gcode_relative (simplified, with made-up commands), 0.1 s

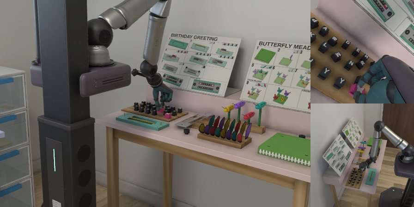R 498 27 55, 1 0 -100, 100 1 1, 2, tips 15 34 124, 16 59 125, 6 44 68, -10 40 59, -21 40 54. Base. Camera -1005 -1055 589, 77 57 -27, 60 -80 2

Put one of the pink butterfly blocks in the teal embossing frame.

G91 G1 X-16.4 Y13.4 Z-0.4 A0.0 B-1.1 C-0.2 S0.0
